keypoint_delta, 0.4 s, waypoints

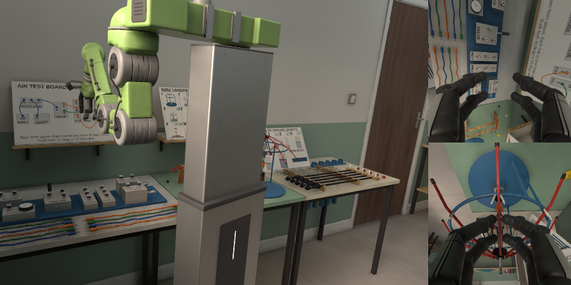R 233 355 1712, 41 88 24, -49 0 87, 7, tips 18 -12 146, 18 11 146, -18 12 147, -18 -11 146. L -498 219 1342, -21 93 31, -53 -37 76, 40, tips 18 28 147, 18 -28 146, -18 -28 147, -18 28 146. Base. Camera 639, 2 22 98, 100 -7 0

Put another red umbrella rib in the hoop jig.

R479475496504500494500500502t500497500i500502500m500502500r500498500 L500500500500500500500500499t500500500i500500500m500500500r500500500 B500500500
